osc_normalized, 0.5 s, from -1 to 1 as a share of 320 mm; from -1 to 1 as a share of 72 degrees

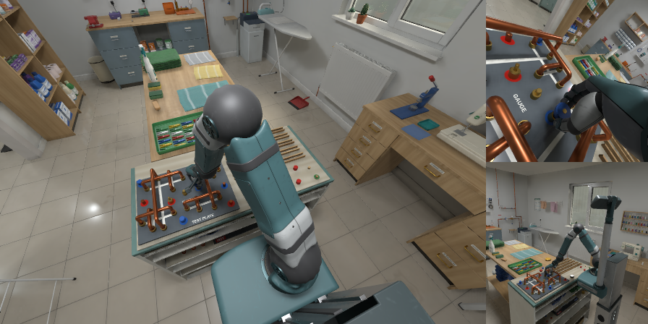R 509 186 78, 0 0 -100, 94 35 0, 31, tips 15 23 124, 24 69 125, 6 69 125. Base. Head -21 51. Camera 11 146 792, 58 -22 -78, -35 -94 0

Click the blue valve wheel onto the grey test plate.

[0.000, 0.001, 0.003, -0.001, -0.002, 0.003, 0.24, -0.003, -0.054, 0.009, 0.004, 0.029, 0.003, 0.001, 0.033, 0.007, 0.000, 0.000, 0.000, 0.000, 0.000]
